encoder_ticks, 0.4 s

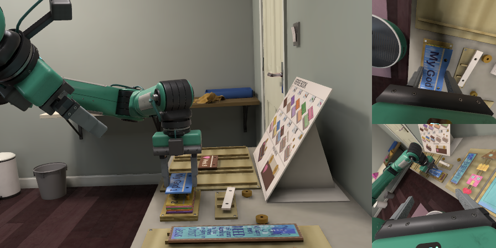R joints 56 33 -27 116 -89 87 18, 557 -89 282, 14 78 -60, 78 -47 -42, 110. L joints 69 40 -68 98 -106 100 154, 624 211 58, 1 0 -100, 98 18 1, 56. Torso joints 545. Camera 870 -589 354, -26 95 -18, 96 26 -6
2685,2424,1742,3366,1033,3034,2255,110,2835,2503,1279,3166,842,3184,3801,56,545

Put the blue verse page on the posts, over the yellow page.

2685,2424,1742,3366,1033,3034,2255,110,2822,2503,1273,3161,830,3169,3797,56,545
